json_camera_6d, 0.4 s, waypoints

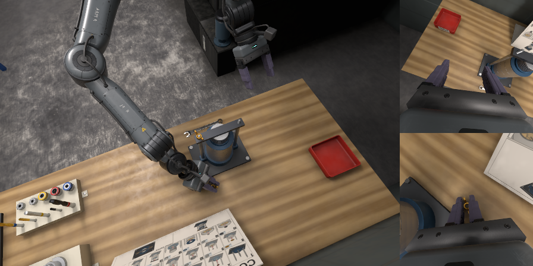R 51 196 789, 65 51 56, -36 86 -38, 16. L 196 -178 705, 41 80 44, -83 52 -18, 77. Base. Camera 821, -7 -42 -90
{"right": {"position": [0.051, 0.196, 0.789], "rotation": [0.671, -0.046, -0.740, -0.355, 0.856, -0.375], "gripper": 0.016}, "left": {"position": [0.196, -0.178, 0.705], "rotation": [0.375, 0.297, -0.878, -0.833, 0.524, -0.178], "gripper": 0.077}, "base": [0.000, 0.000, 0.000]}

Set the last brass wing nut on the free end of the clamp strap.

{"right": {"position": [0.051, 0.192, 0.779], "rotation": [0.671, -0.046, -0.740, -0.356, 0.856, -0.376], "gripper": 0.000}, "left": {"position": [0.196, -0.178, 0.705], "rotation": [0.375, 0.297, -0.878, -0.833, 0.524, -0.178], "gripper": 0.077}, "base": [0.000, 0.000, 0.000]}
